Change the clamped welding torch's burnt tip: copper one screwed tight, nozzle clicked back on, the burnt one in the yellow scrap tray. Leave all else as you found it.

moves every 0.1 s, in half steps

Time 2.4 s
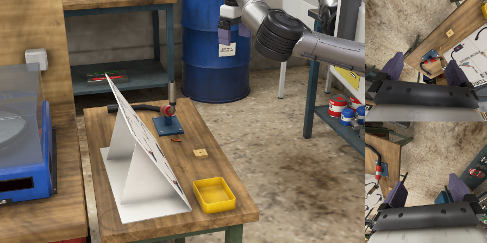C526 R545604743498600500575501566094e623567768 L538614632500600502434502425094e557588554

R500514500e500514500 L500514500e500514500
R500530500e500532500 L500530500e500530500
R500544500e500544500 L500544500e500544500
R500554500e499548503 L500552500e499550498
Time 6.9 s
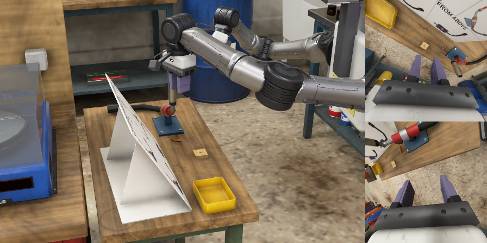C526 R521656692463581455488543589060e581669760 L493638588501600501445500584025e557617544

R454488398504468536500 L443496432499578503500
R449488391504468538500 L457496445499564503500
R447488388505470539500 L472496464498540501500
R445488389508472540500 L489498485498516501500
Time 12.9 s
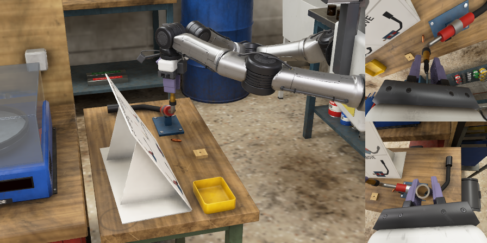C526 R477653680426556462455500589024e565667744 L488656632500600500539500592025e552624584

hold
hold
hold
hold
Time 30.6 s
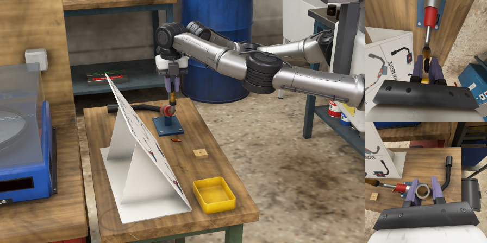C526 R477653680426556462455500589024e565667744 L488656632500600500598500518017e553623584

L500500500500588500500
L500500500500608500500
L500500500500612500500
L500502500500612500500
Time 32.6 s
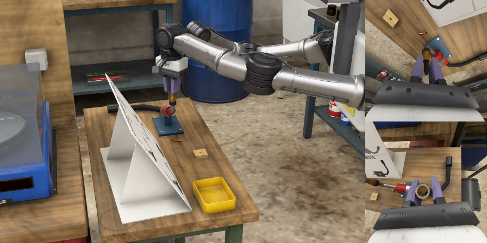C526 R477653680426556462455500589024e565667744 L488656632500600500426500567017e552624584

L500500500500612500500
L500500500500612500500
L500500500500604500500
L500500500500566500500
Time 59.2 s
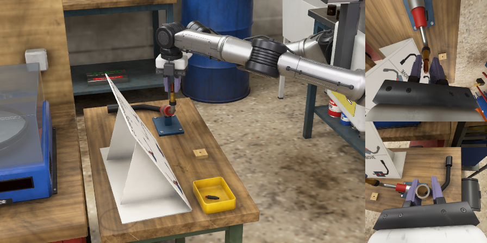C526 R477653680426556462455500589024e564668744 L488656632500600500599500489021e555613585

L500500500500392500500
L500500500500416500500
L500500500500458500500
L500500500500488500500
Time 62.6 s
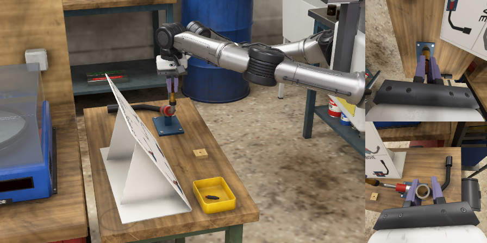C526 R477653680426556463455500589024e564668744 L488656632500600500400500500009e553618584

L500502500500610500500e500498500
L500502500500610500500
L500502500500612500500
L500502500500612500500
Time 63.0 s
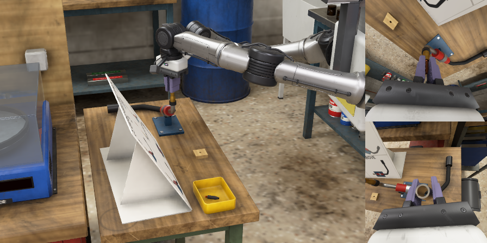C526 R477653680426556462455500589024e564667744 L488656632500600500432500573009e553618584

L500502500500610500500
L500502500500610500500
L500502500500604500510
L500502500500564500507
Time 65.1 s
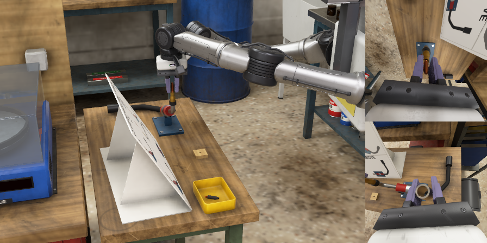C526 R477653680426556462455500589024e564667744 L488656632500600500402500480016e554618585

L500500500500392500500
L500500500500392500500
L500500500500392500500
L500498500500392500500
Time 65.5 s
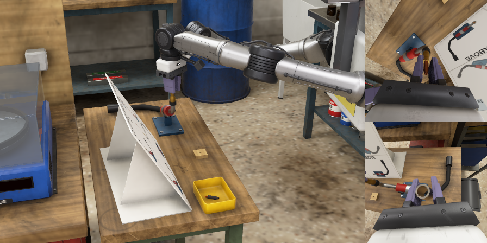C526 R477653680426556462455500589024e565667744 L488656632500600500446500416016e554616585

L500498500500394500500
L500500500500392500500
L500500500500392500500
L500500500500392500500
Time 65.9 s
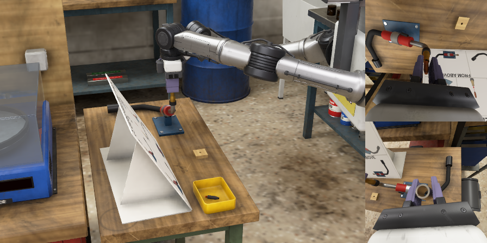C526 R477653680426556462455500589024e565667744 L488656632500600500523500403016e554615585

L500500500500392500500
L500500500500392500500
L500500500500392500500
L500500500499392498500
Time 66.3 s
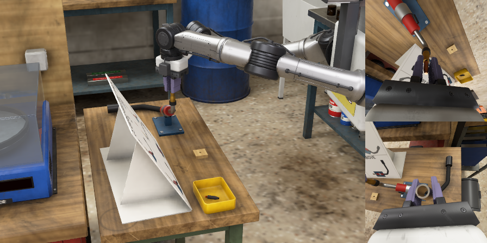C526 R477653680426556462455500589024e565667744 L488656632500600500586501449016e554614585

L500500500499392498500
L500500500500392500500
L500500500500400500500
L500498500500436500500
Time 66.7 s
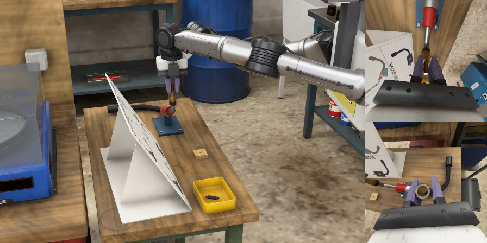C526 R477653680426556462455500589024e565667744 L488656632500600500597500524016e555613585

hold
hold
L500500500500500500484
hold
hold
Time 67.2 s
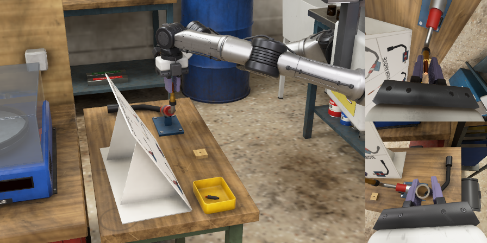C526 R477653680426556462455500589024e565667744 L488656632500600500594500535016e555613586

hold
hold
L500500500
L500500500500508500500
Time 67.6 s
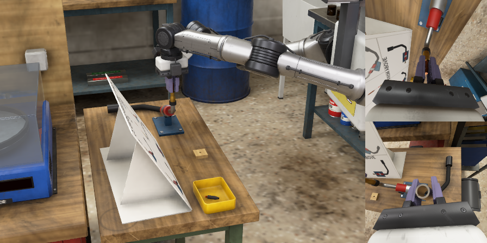C526 R477653680426556462455500589024e565667744 L488656632500600500594500534009e555613586

L500502500500546500500
L500502500500584500500
L500502500500604500500
L500502500500608500500
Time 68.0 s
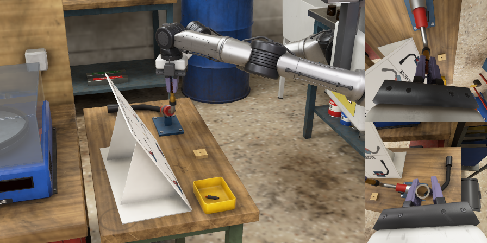C526 R477653680426556462455500589024e565667744 L488656632500600500596500473009e555614585

L500502500500608500500
L500502500500608500500
L500502500500608500500
L500502500500608500500
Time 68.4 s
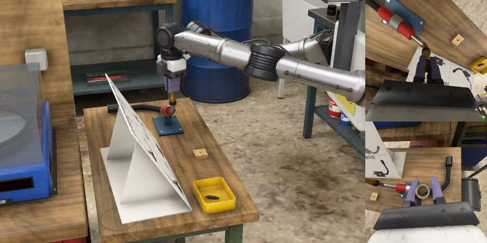C526 R477653680426556463455500589024e565667744 L488656632500600500548500412009e554615585

L500502500500608500500
L500502500500608500500
L500502500500608500500e499500503
L500502500500606500500
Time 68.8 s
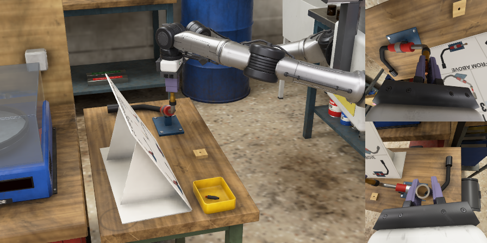C526 R477653680426556463455500589024e565667744 L488656632500600500470500405009e554616585

L500502500500608500500
L500502500500608500500
L500502500500608500500
L500502500500608500500
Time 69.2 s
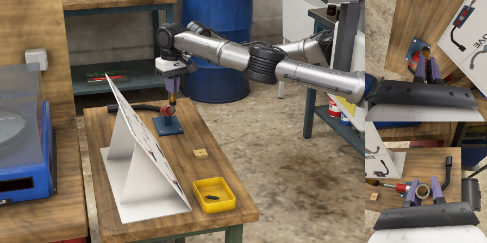C526 R477653680426556463455500589024e564668744 L488656632500600500410500456009e554617584

L500502500500608500500
L500502500500608500500
L500502500500608500500
L500502500500608500500
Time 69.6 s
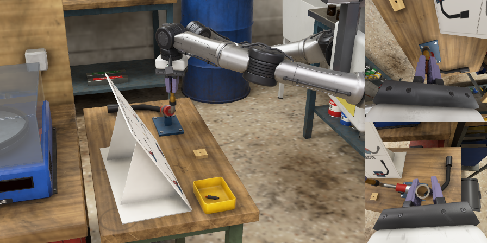C526 R477653680426556462455500589024e564668744 L488656632500600500406500534009e553618584

L500502500500608500500
L500502500500606500500
L500502500500608500500
L500502500500608500500
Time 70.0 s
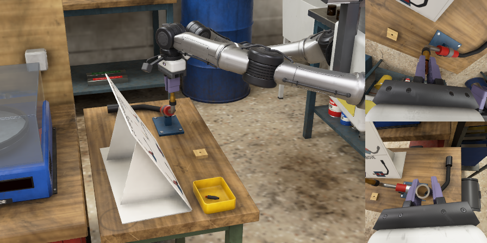C526 R477653680426556462455500589024e564668744 L488656632500600500459500591009e553619584

L500502500500608500500
L500502500500602500510
L500502500500564500507
hold
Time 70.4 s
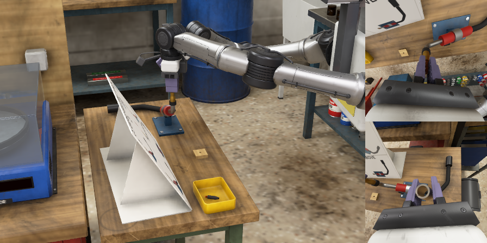C526 R477653680426556462455500589024e564668744 L488656632500600500516500599012e553620584

hold
L500500500500500500500
hold
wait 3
L500500500500456500500
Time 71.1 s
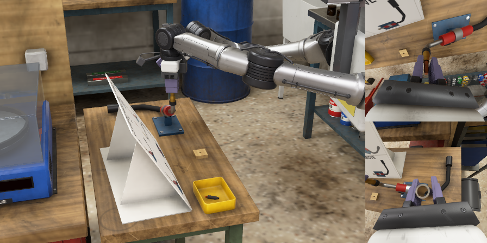C526 R477653680426556462455500589024e564668744 L488657632500600500512500599016e553620584

L500500500500410500500
L500500500500392500500
L500500500500392500500
L500500500500392500500
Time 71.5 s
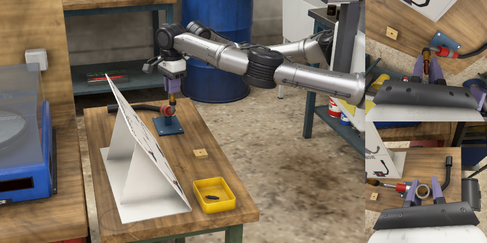C526 R477653680426556462455500589024e564668744 L488657632500600500438500579016e553620584

L500498500500392500500e503490501
L498498501500392500500
L498500501500392500500
L501502502500392500500
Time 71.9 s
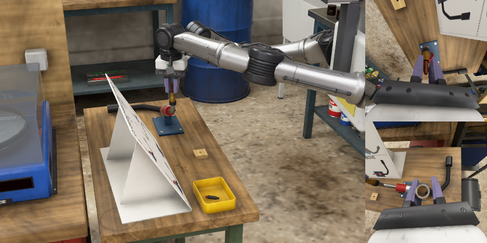C526 R477653680426556463455500589024e564668744 L488657632500600500400500510016e554618585

L500500500500392500500
L500498500500394500500
L500500500500392500500
L500500500500392500500
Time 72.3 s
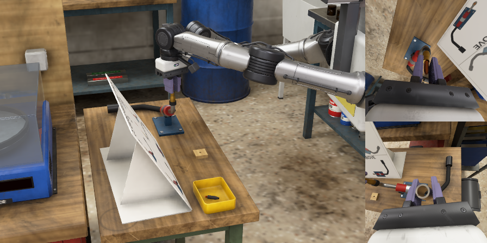C526 R477653680426556462455500589024e564668744 L488657632500600500424500435016e554618585

L499500498500392500500
L500498500500392500500
L500498500500392500500
L500500500500392500500
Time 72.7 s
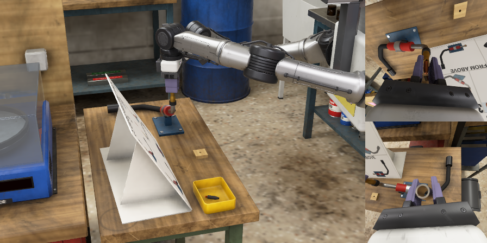C526 R477653680426556462455500589024e564668744 L488656632500600500494500400016e554617585

L500500500500392500500
L500500500500392500500e504486503
L500500500500394500500
L500500500500392500500
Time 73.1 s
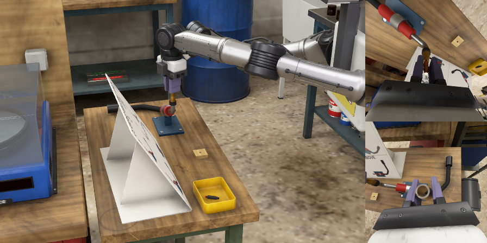C526 R477653680426556462455500589024e564667744 L488657632500600500567500426016e554614585

L500500500499392498500
L500500500499392498500
L500500500500392500500
L500498500500392500500
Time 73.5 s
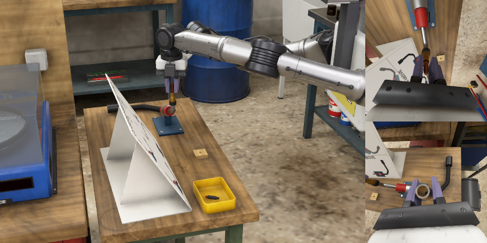C526 R477653680426556463455500589024e564668744 L488657632500600500600500497016e555613585

L499498498500400500500
L500500500500436500500
hold
hold
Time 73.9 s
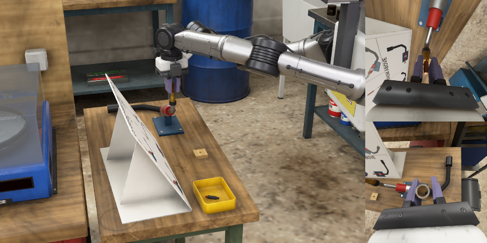C526 R477653680426556463455500589024e564668744 L488656632500600500594500535016e555613586

L498500501500500500484
hold
L500500500
hold
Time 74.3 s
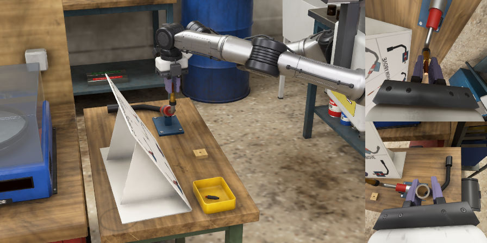C526 R477653680426556463455500589024e564668744 L488657632500600500594500535011e555613586

hold
hold
L500500500500508500500
L500500500500546500500
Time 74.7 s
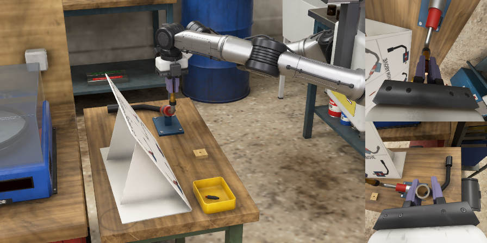C526 R477653680426556462455500589024e564668744 L488657632500600500596500529009e555613586

L500500500500586500500
L500500500500604500500
L500502500500606500500
L500502500500608500500
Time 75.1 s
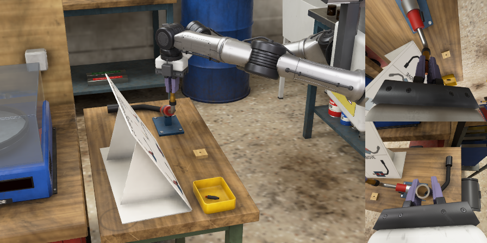C526 R477653680426556463455500589024e564668744 L488657632500600500589500455009e555614585

L500502500500608500500
L500502500500608500500
L500502500500608500500
L500502500500608500500
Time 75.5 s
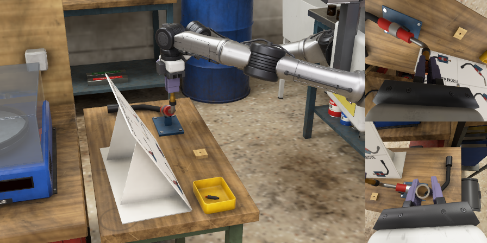C526 R477653680426556462455500589024e564668744 L488657632500600500529500404009e554616585

L500502500500608500500
L500502500500608500500
L500502500500608500500
L500502500500608500500
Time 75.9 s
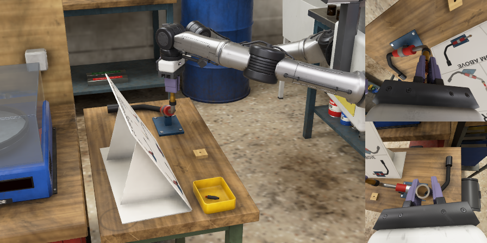C526 R477653680426556463455500589024e564668744 L488657632500600500451500413009e554617584

L500502500500608500500
L500502500500608500500
L500502500500608500500
L500502500500608500500
